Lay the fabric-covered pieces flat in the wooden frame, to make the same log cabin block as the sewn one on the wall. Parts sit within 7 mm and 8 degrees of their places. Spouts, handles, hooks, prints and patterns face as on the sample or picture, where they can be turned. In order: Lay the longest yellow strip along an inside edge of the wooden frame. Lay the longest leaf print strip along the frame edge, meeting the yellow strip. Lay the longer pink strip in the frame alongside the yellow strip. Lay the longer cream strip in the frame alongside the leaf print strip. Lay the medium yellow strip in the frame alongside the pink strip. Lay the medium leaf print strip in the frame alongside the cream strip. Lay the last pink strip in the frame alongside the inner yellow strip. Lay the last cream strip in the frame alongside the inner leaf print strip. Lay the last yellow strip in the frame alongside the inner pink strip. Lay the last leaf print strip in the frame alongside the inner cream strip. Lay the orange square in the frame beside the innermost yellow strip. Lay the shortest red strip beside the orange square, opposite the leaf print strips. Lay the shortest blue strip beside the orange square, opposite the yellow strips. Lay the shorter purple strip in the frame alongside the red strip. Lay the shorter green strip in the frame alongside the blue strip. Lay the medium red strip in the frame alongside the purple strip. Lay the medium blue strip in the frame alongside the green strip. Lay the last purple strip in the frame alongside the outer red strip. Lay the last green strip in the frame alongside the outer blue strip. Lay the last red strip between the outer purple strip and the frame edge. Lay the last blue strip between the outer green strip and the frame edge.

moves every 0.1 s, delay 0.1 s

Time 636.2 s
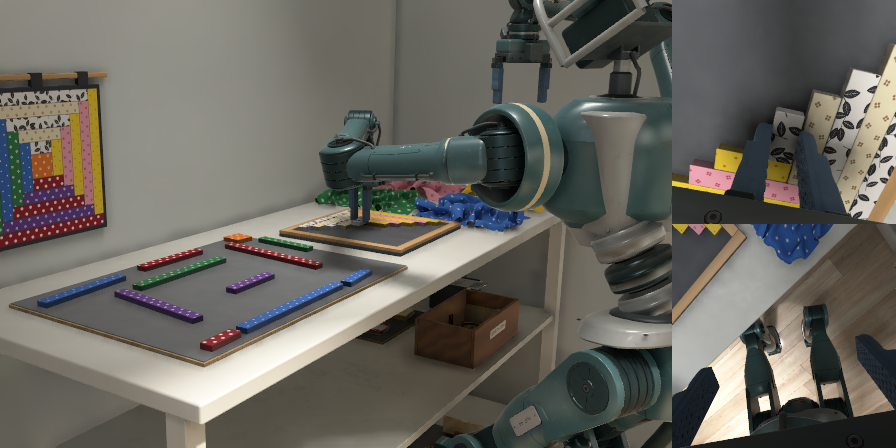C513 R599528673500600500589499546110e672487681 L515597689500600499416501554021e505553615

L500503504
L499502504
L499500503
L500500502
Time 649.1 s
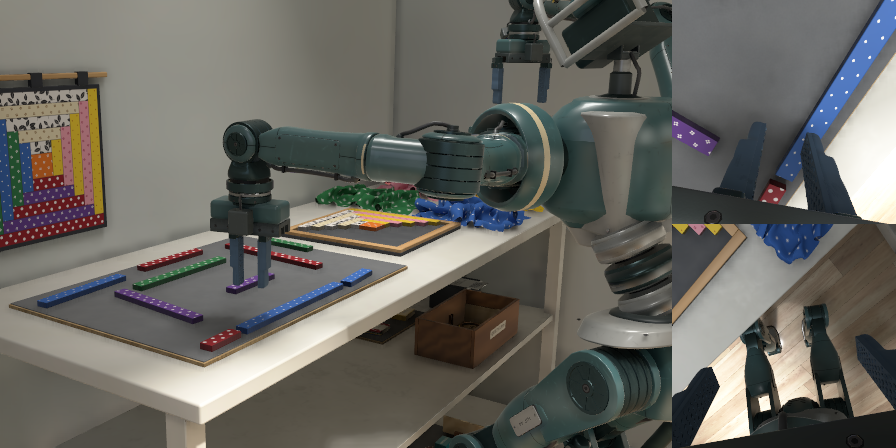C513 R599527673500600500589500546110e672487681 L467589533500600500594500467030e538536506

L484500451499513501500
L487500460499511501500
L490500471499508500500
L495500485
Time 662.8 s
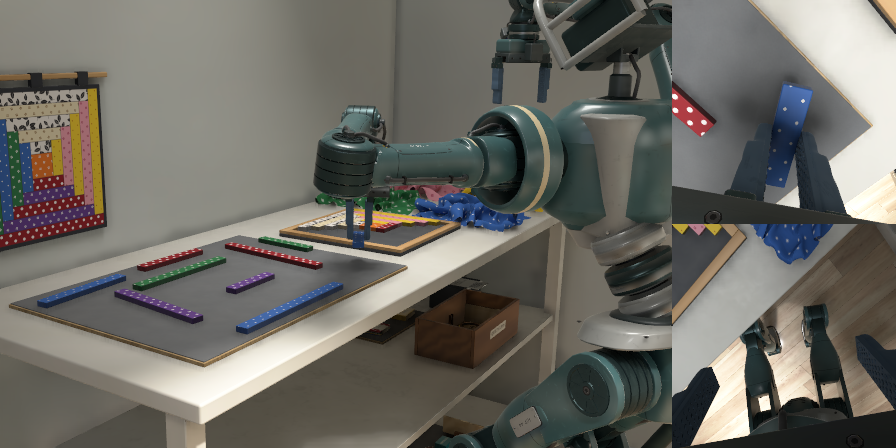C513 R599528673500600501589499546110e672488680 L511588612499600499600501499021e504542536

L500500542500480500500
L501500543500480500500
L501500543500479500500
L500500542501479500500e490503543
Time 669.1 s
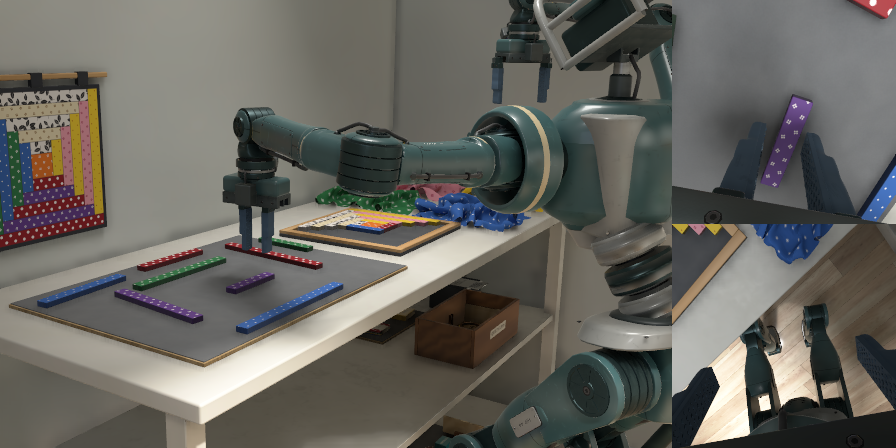C513 R599527673500600500589499546110e672488680 L465588582500600500588500453030e512539525

L493500487
hold
hold
hold
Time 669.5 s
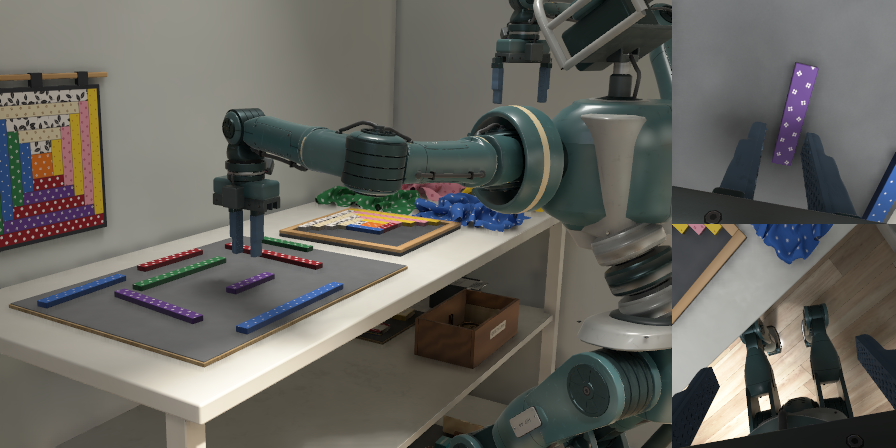C513 R599528673500600500589499546110e672488680 L462588577500600499584499446030e514538523

hold
L501504500
L501508499501500500500e502502498
L502513497e504502496
L503517497e505501495
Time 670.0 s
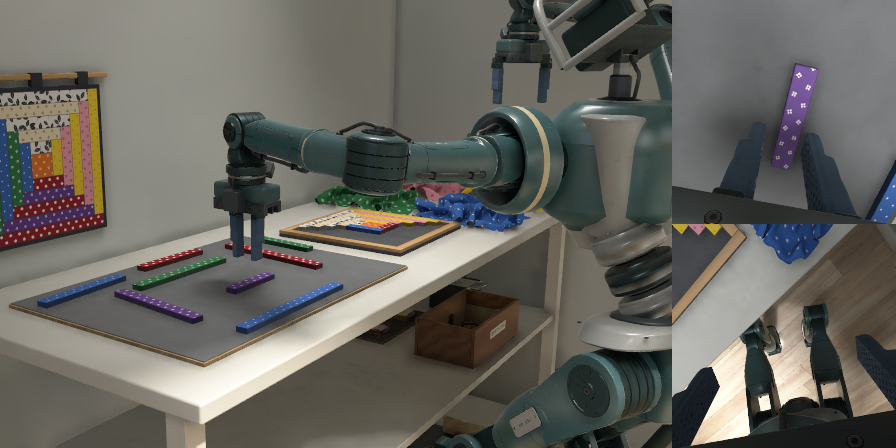C513 R599528673500600500589499546110e672488680 L462590577500600500584500446030e514539523

L504520497e505499495
L503520497501499500500e504501496
L502516498
L501510500
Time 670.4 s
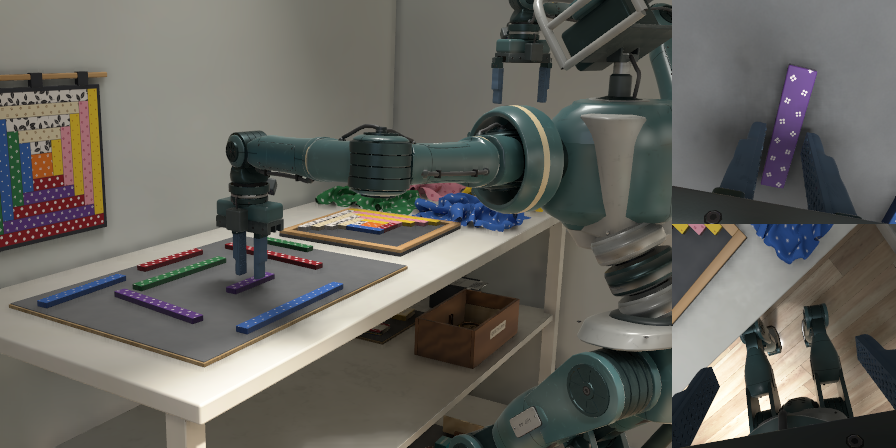C513 R599528673500600500589499546110e672488680 L464598576500600500585500447030e516539521

L500505500
hold
L500500500
L500499500500500500487
hold
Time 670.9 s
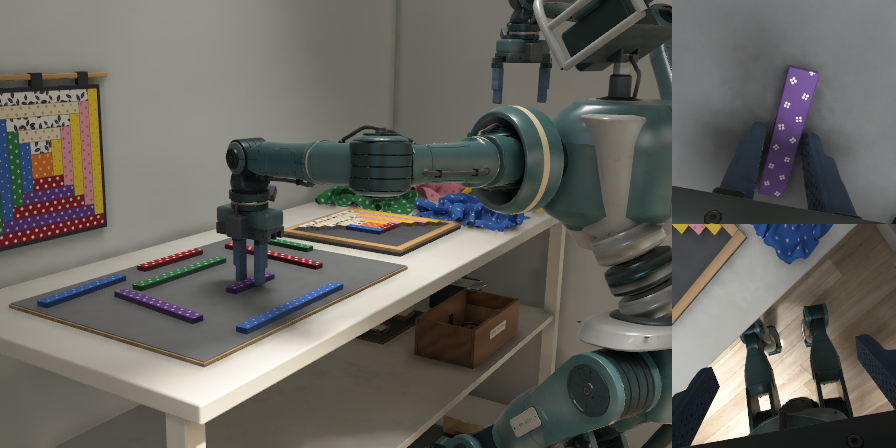C513 R599528673500600500589499546110e672488680 L464600576500600501585500447030e516539521

L500500500
hold
hold
L500500500500500500495
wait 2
L500493500
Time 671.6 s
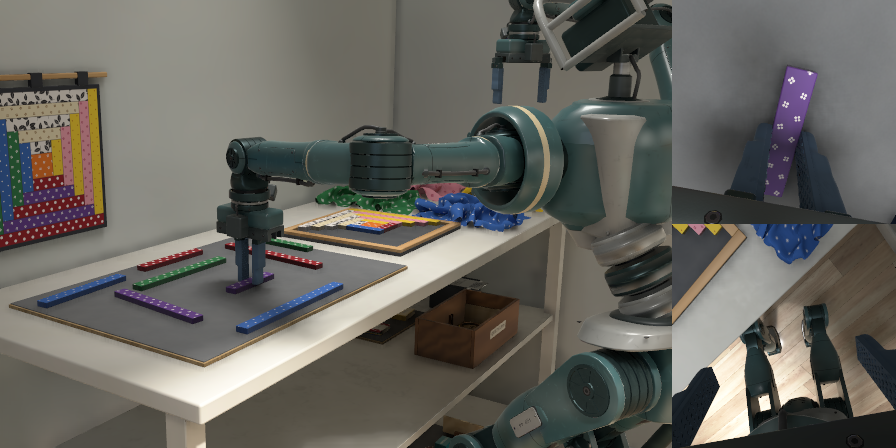C513 R599528673500600500589499546110e672488680 L464600576500600501585500447021e516539521

L501485502
L506476510
L513473519
L521479532499500500500
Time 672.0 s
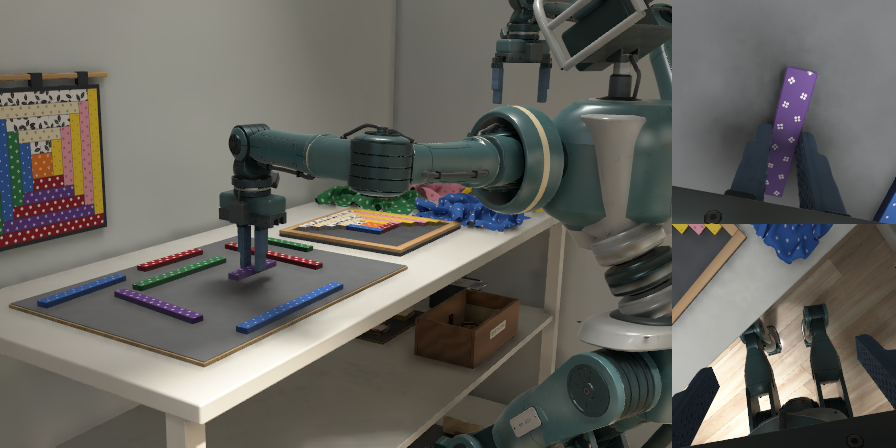C513 R599528673500600500589499546110e672488680 L465593578500600501585501447021e516539521

L526489542
L529497546
L530499546
L530500546
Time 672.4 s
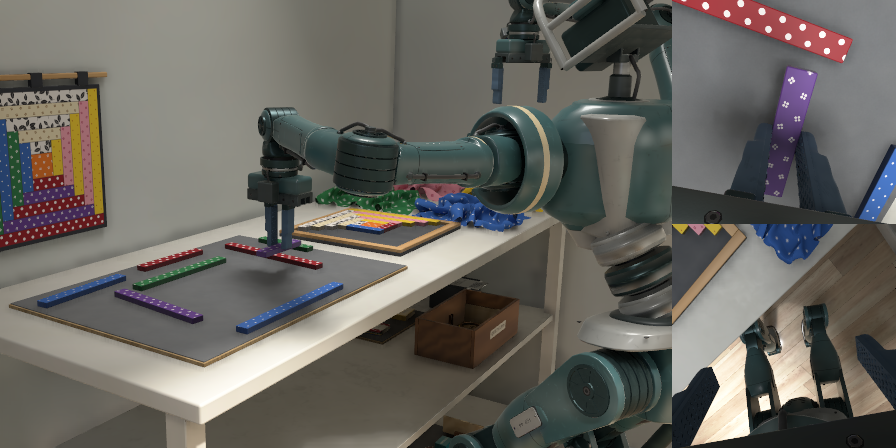C513 R599528673500600501589499546110e672488680 L478588597499600500585500447021e509540528

L530500547
L529501547
L529501546
L529500546
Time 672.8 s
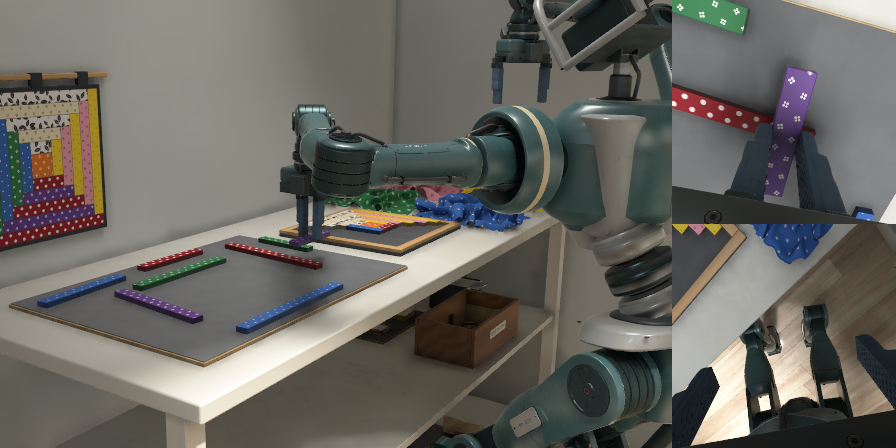C513 R599528673500600501589499546110e672488680 L491588616499600500585501447021e501543542

L530500546e480509544
L529500547e482507548
L529500546e486505550
L529500546500500499500
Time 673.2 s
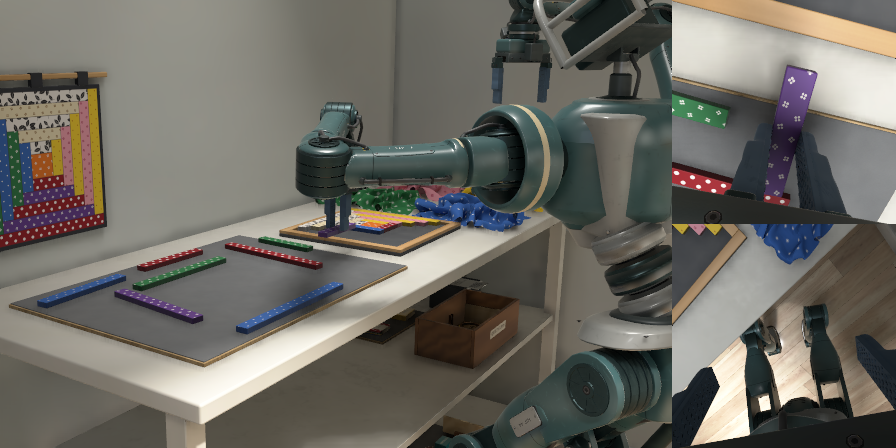C513 R599528673500600501589499546110e672488680 L503588633499600500585501447021e496546556

L529500546
L529500547
L529499547
L529499547
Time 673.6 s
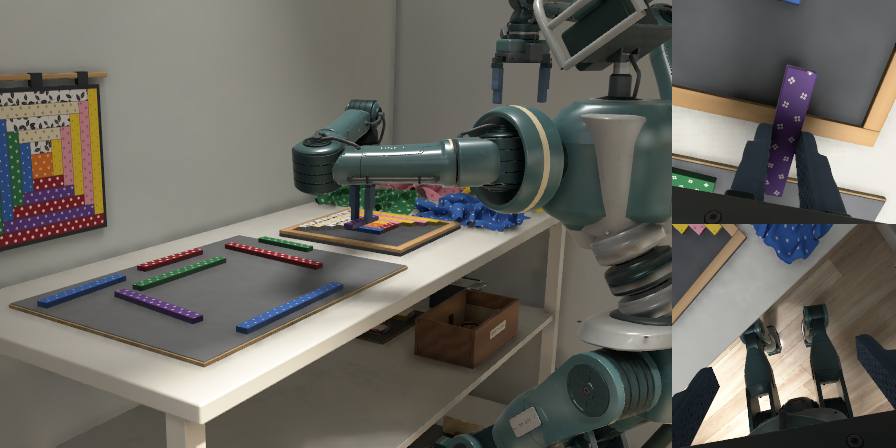C513 R599527673500600501589499546110e672488680 L516588652500600499585500447021e493548578

L529500546500500500500
L529500545
L527500543
L522500535
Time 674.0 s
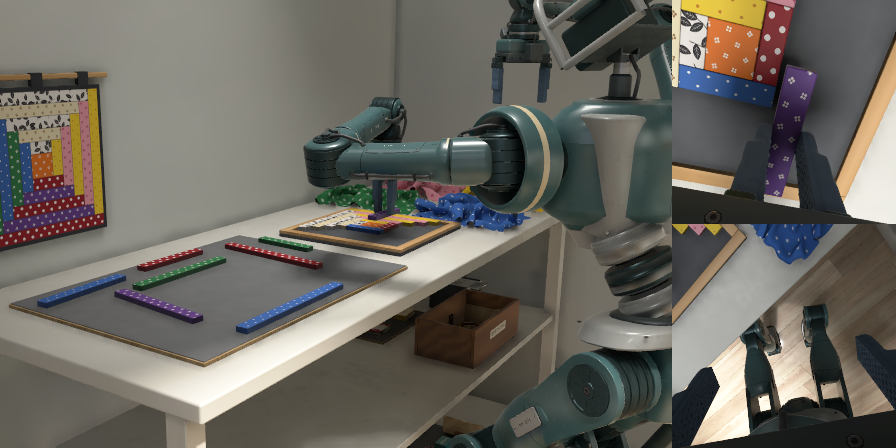C513 R599528673500600501589499546110e672488680 L528588670500600499585500447021e498550601

L516500525
L508500513
hold
hold
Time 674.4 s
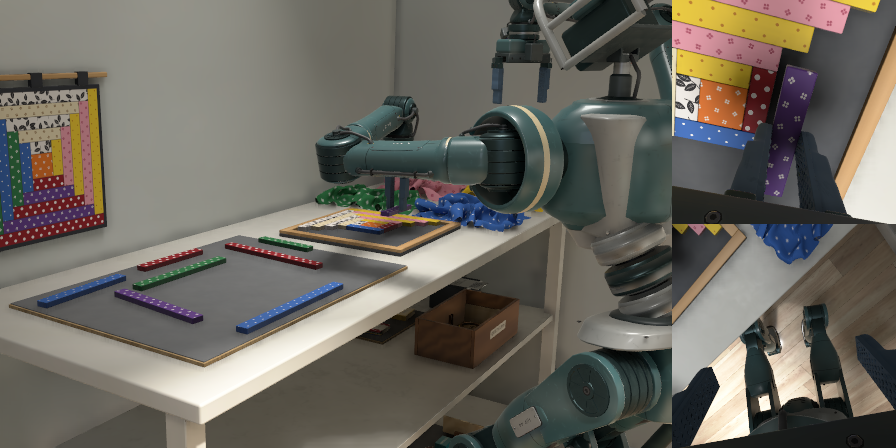C513 R599528673500600501589499546110e672488680 L534588679499600499585500447021e503549613

hold
L500500500
hold
L500504501
L500509501
L500515501500501500500
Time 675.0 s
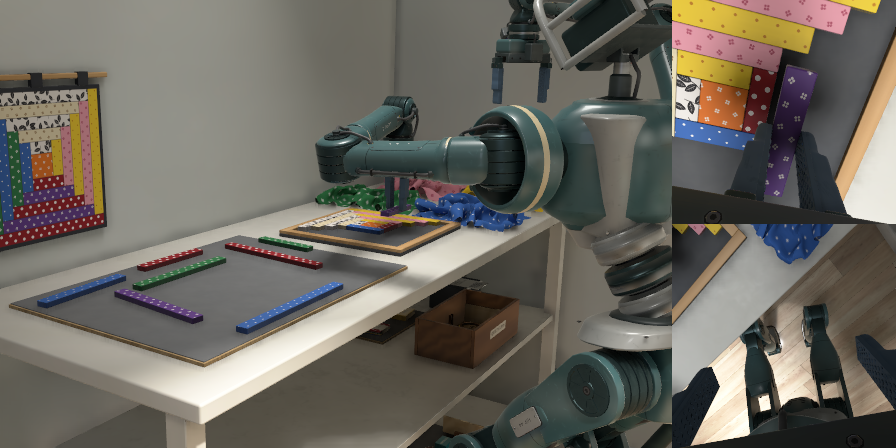C513 R599528673500600500589499546110e672488680 L534589679499600499585500447021e503550613

L500518502
L500516502
L500511501
L500508500
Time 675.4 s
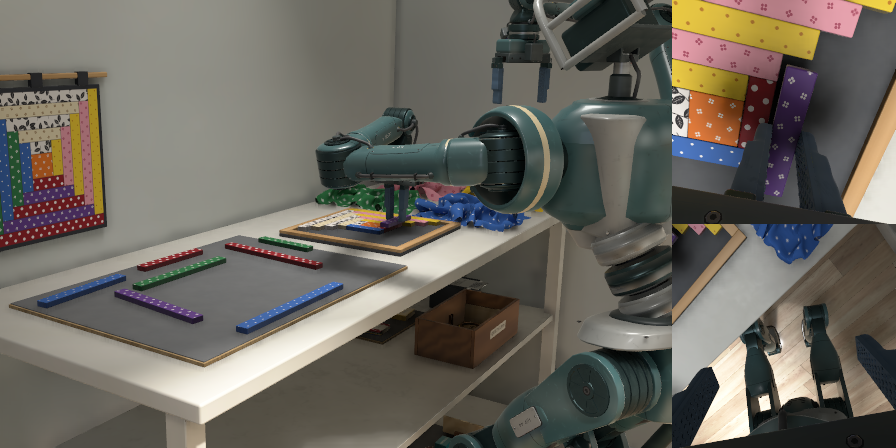C513 R599528673500600500589499546110e672488680 L534595680499600499584500446021e503553613

L500506500
L500504502
L500503504
L499502504
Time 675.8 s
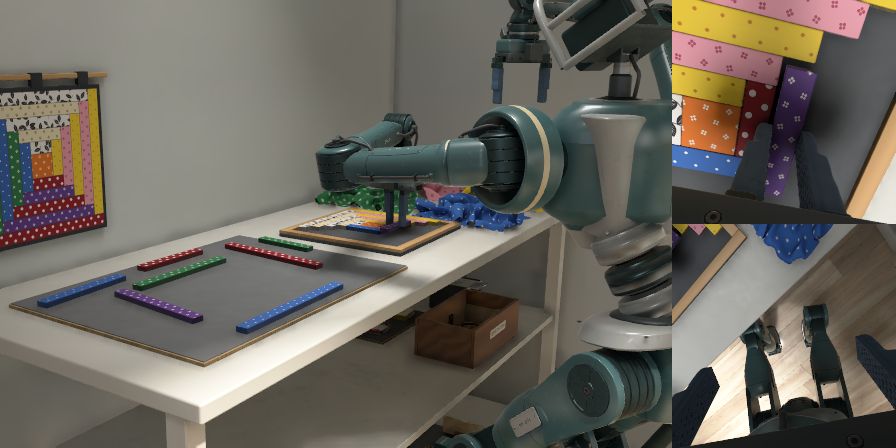C513 R599528673500600500589499546110e672488680 L534598680499600499584500446021e503554612

L499500503
hold
L500500501500500501510
L499500500500500501505
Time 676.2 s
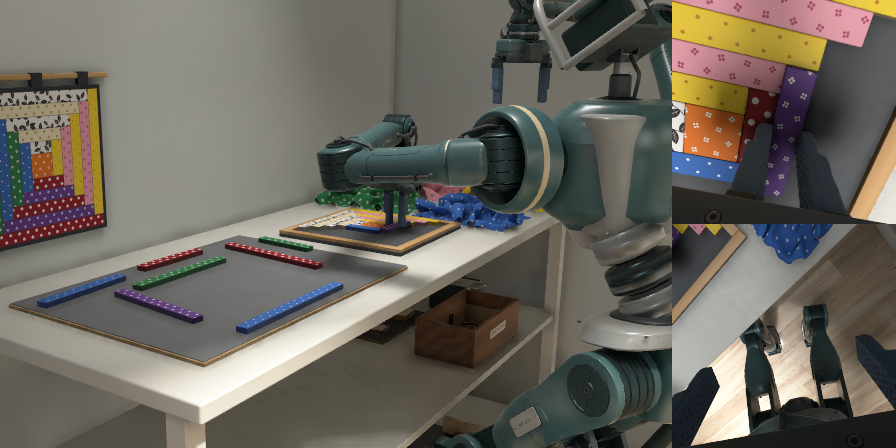C513 R599528673500600500589499546110e672488680 L534598681500600499584500446021e504554613

hold
hold
hold
hold
L500492500500500500504
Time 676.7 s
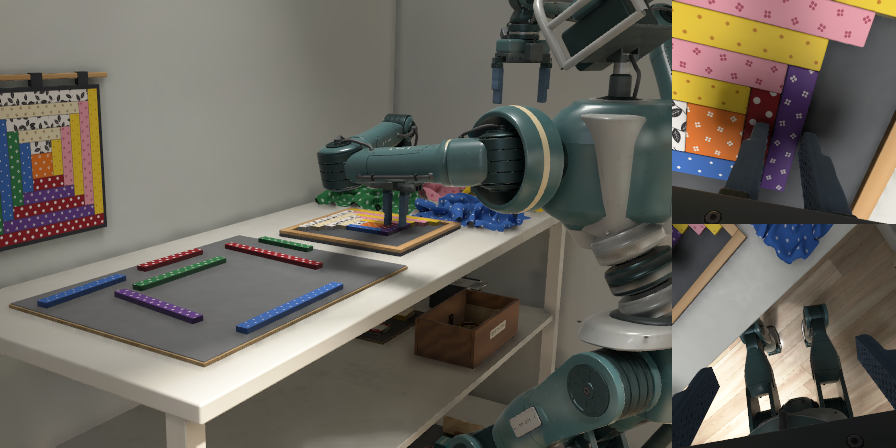C513 R599528673500600500589499546110e672488680 L534598681499600499584501446026e504554613

L499483499500499500500
L494477496500494500500e497485497
L487477491500488500500e494487490
L480482486500483499500
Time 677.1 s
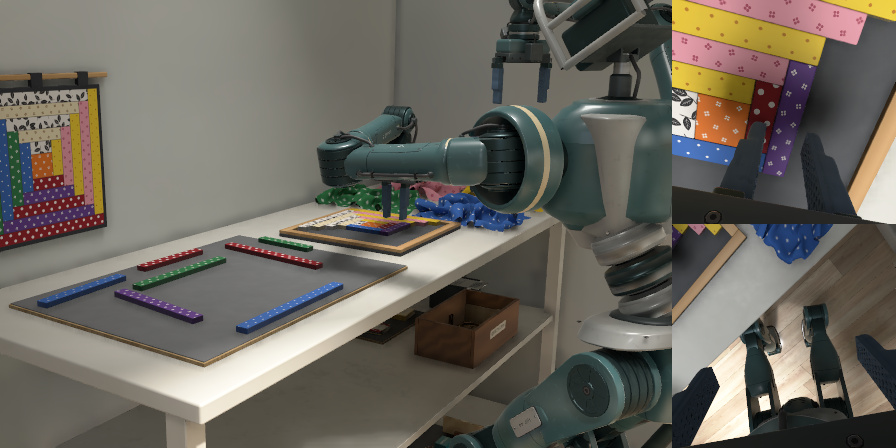C513 R599528673500600500589499546110e672488680 L533593681499600499586501449030e503551613

L475490482500481499500
L472495481500480500500
L472498481500480500500
L472499481500480500500
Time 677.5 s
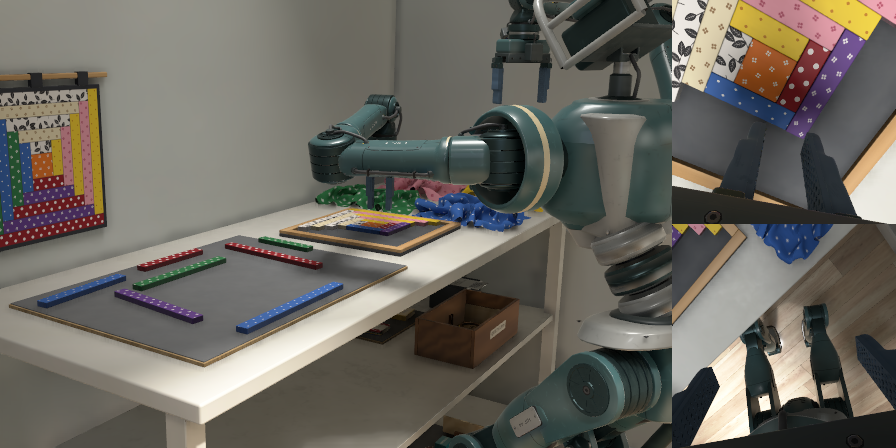C513 R599528673500600500589499546110e672488680 L523587674499600499596500473030e499548605

L471500480500480500500
L471500480500479500500
L471500481499479500500
L472500481499480500500
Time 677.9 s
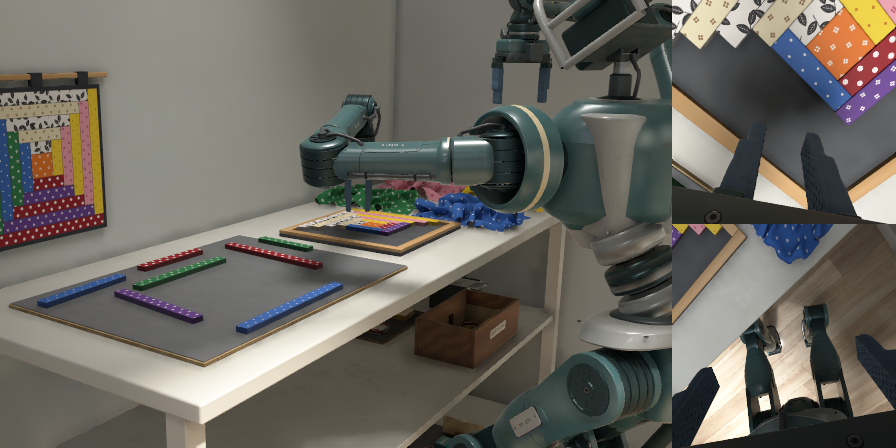C513 R599528673500600500589499546110e672488680 L511587666500600500600500502030e496548595

L472500481500480500500
L472500480500480500500
L471500481500480500500
L471500481500479500500
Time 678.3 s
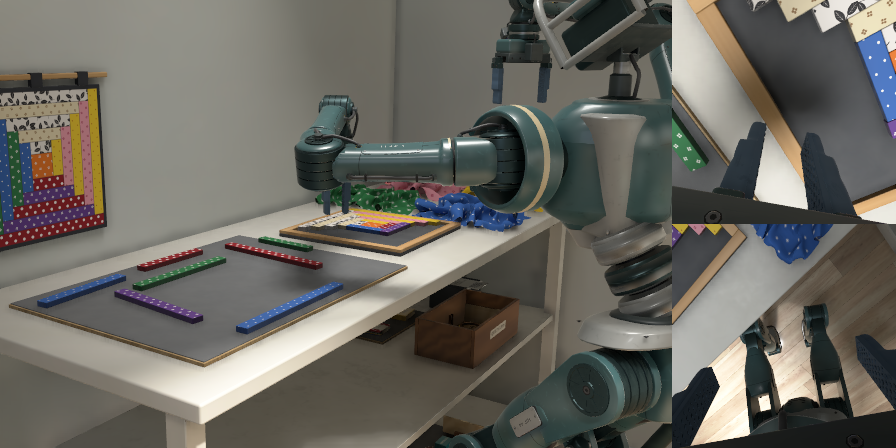C513 R599528673500600500589499546110e672488680 L499587659500600499595500531030e494548586

L471500481500479501500
L471500480500480501500
L472500481500480500500
L472500481500480500500
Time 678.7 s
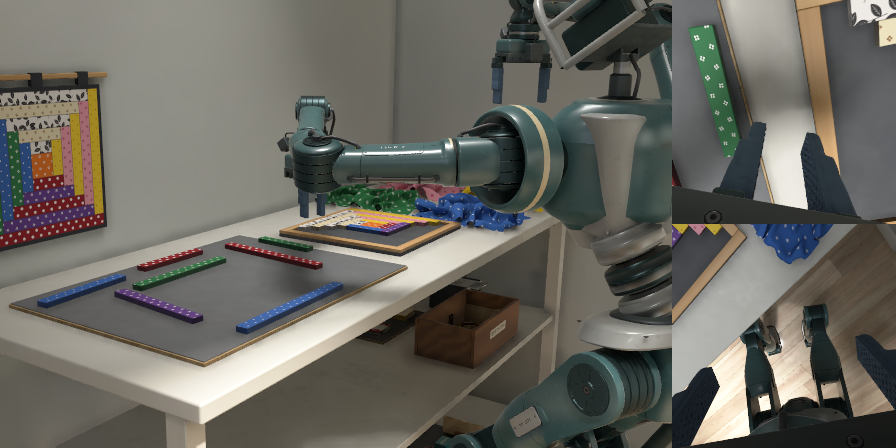C513 R599528673500600500589499546110e672488680 L485587650500600500580501560030e493548576

L473500482500481500500
L478500485500485500500
L484500489500489500500
L492500494500494500500
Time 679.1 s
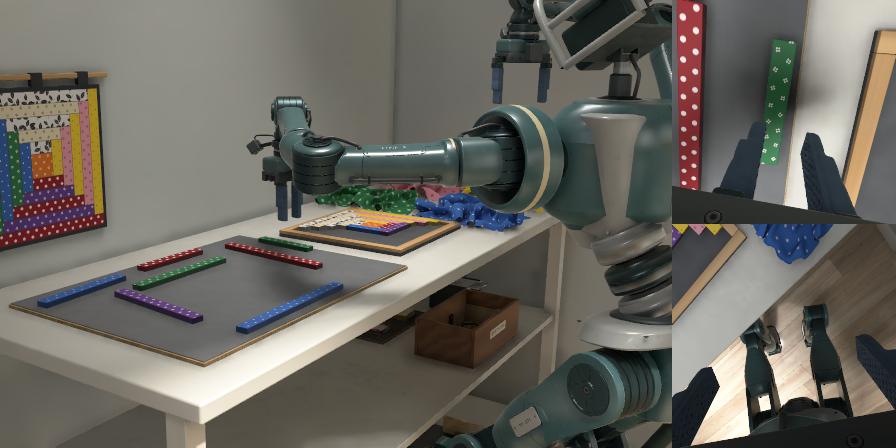C513 R599528673500600500589499546110e672488680 L476587644500600500564500577030e493547573

L497500498
hold
hold
L501504501
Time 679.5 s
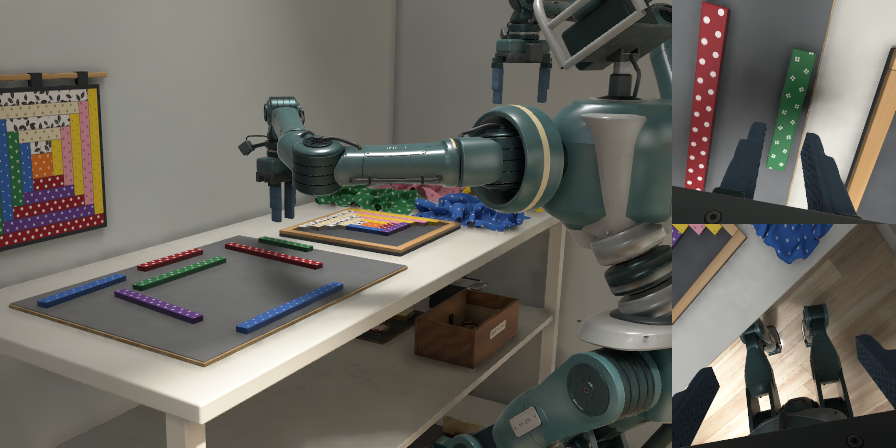C513 R599528673500600500589499546110e672488680 L473587643500600500560500580030e493547572

L501509501
L501515501
L501519502
L502522502499499500500
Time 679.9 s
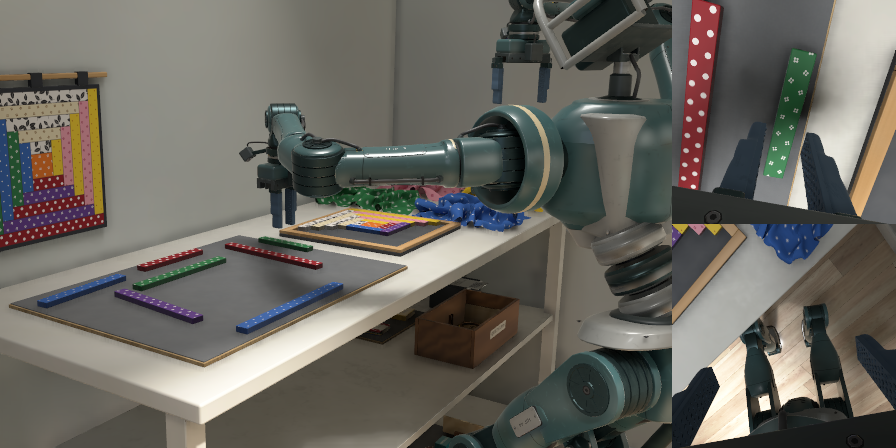C513 R599528673500600500589499546110e672488680 L474591643500600500560500580030e493548572

L502521502
L501516501
L500511500
hold
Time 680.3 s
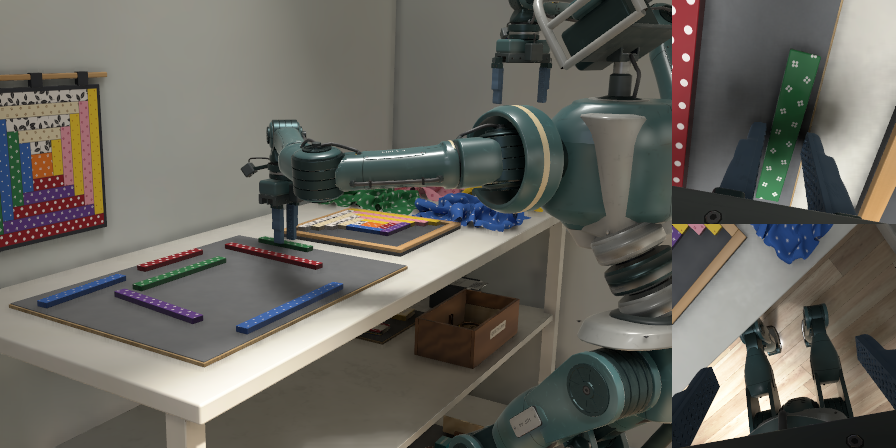C513 R599528673500600500589499546110e672488680 L474600644500600499559501581030e493551572

hold
hold
L500500500500500500487
hold
hold
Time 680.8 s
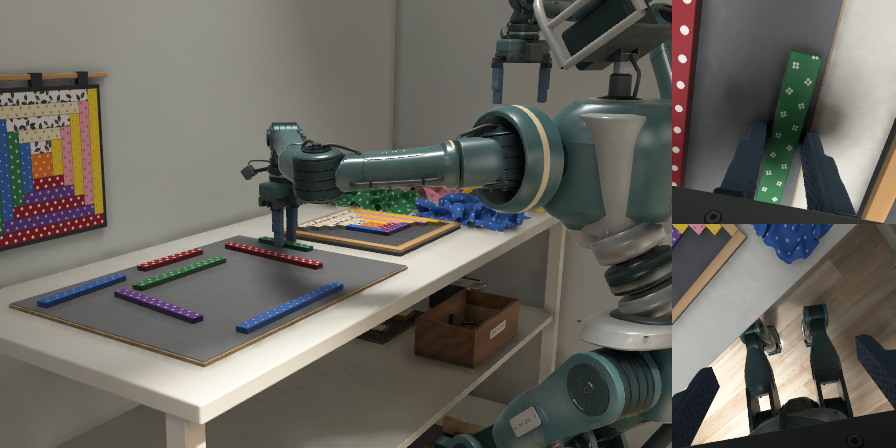C513 R599528673500600500589499546110e672488680 L474600644500600499559501581021e493551572

hold
hold
L500500500500500500495
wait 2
L500492500
L502483501
L511474509e499491506
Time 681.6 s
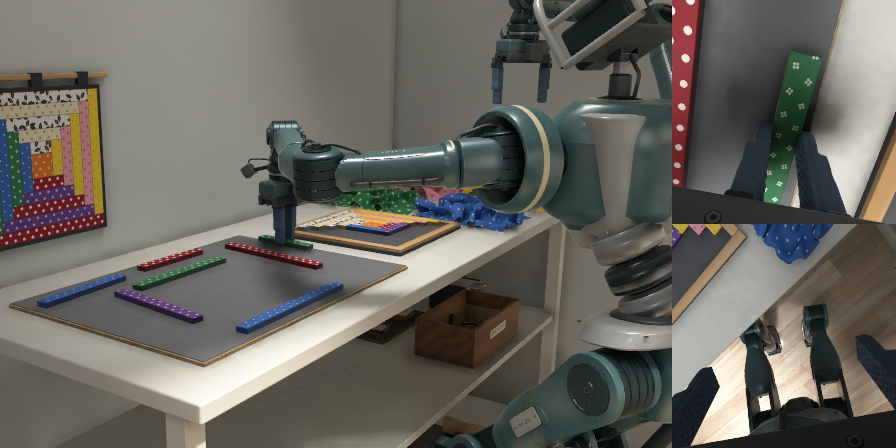C513 R599528673500600500589499546110e672488680 L475597644500600499559501581021e493550572

L523473517500499500500
L535480527500498501500
L542491533500498500500
L546497536500498500500
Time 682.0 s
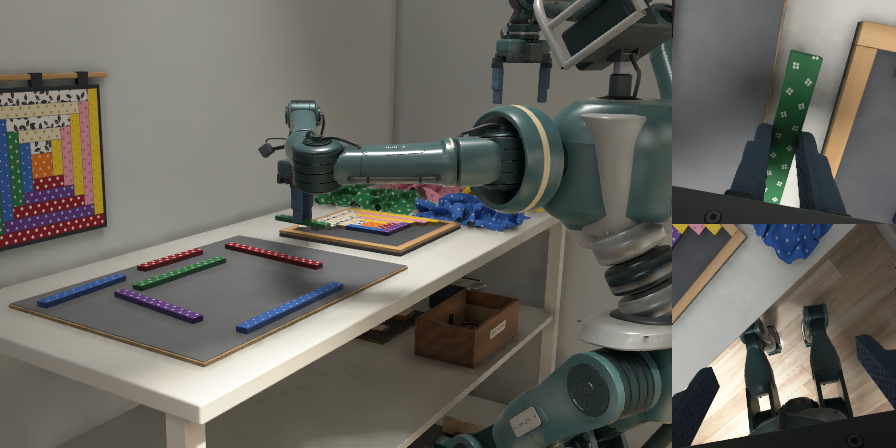C513 R599528673500600500589499546110e672488680 L488589653499600499557501582021e493548580

L546499536500497500500
L546500535500497500500
L543500534
L535500528500499499500
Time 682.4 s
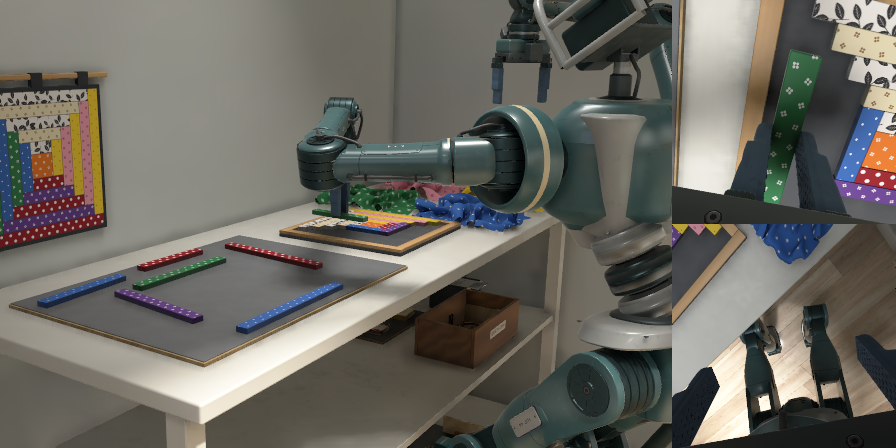C513 R599528673500600501589499546110e672488680 L507588667499600499555502584021e496549595

L525500520500498500500
L514500510
hold
hold
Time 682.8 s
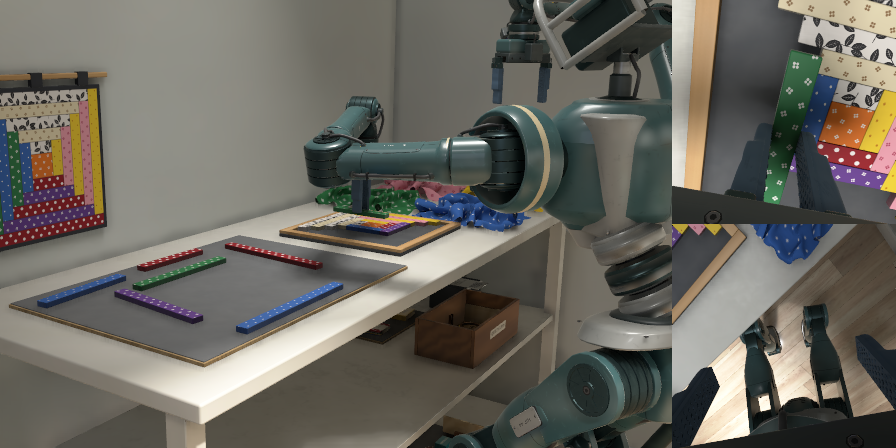C513 R599528673500600501589499546110e672488680 L514588673499600499553502585021e498550601

hold
hold
L500505501
L500509501
L500514502500501499500
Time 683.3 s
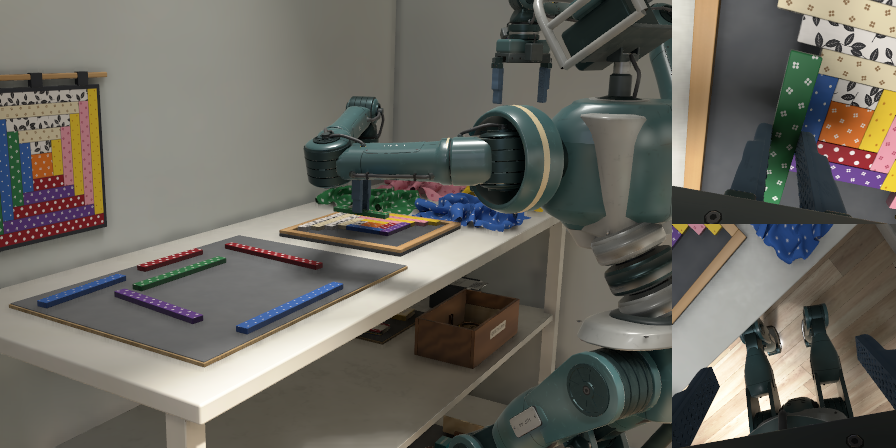C513 R599528673500600500589499546110e672488680 L514589673499600499553502585021e498550601

L500516502
L500515502
L500512501
L500508501
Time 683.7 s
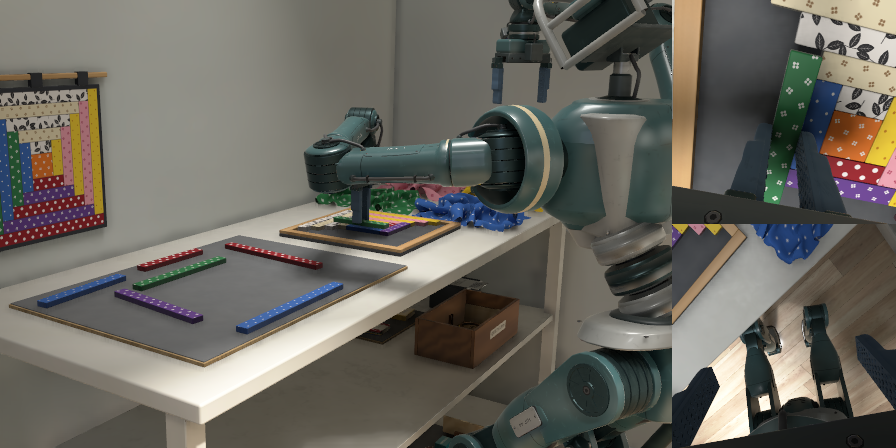C513 R599528673500600500589499546110e672488680 L514595673500600499554501584021e498552601

L500507501
L500505502
L499504503
L499502503
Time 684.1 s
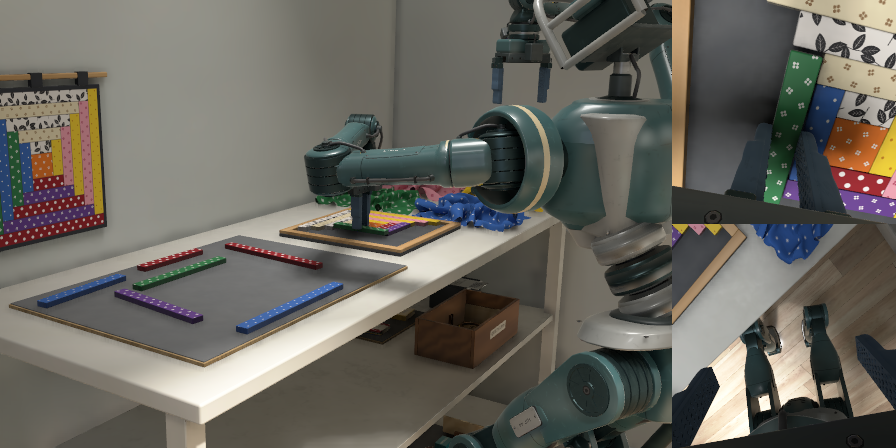C513 R599528673500600500589499546110e672488680 L514598674500600499554501584021e498554601

L499501502
hold
L500500501500500500510
L500500501500500500505
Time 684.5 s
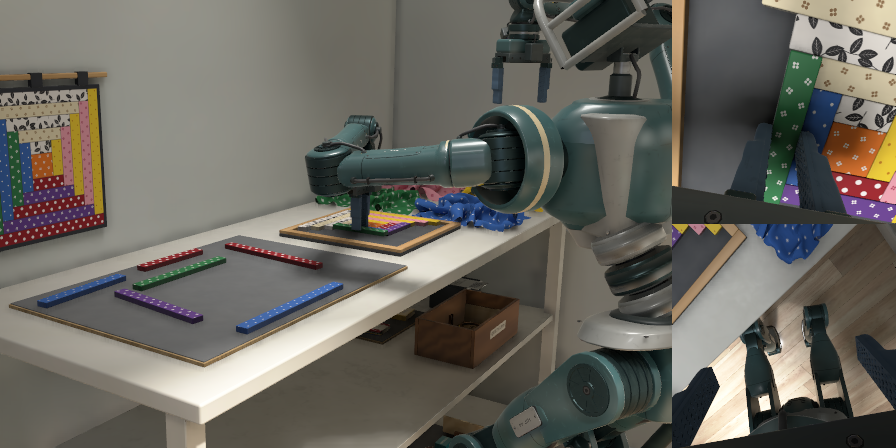C513 R599527673500600500589499546110e672488680 L514599675499600499554501584021e498554602

hold
hold
hold
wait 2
L500491500500500500504
